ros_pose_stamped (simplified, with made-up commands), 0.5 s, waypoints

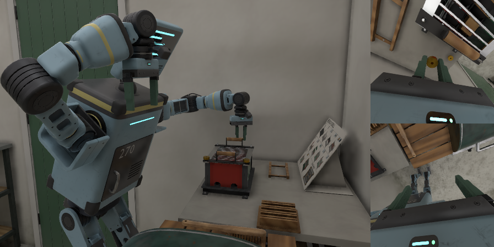R 325 -266 442, 0 0 -100, 0 -100 0, 110. L 401 549 172, 1 -1 -100, -89 -45 0, 27. Base. Camera 772 -968 532, -41 90 -18, 91 41 -2
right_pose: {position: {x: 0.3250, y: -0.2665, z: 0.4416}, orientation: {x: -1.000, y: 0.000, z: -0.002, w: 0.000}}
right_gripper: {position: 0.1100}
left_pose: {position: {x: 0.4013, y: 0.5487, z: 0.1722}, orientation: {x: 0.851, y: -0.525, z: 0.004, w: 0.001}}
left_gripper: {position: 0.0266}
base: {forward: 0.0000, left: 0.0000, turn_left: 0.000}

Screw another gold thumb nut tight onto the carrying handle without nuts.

right_pose: {position: {x: 0.3252, y: -0.2664, z: 0.4416}, orientation: {x: -1.000, y: 0.000, z: -0.002, w: 0.000}}
left_pose: {position: {x: 0.4225, y: 0.5328, z: 0.2127}, orientation: {x: 0.991, y: -0.135, z: 0.000, w: -0.001}}
left_gripper: {position: 0.0006}
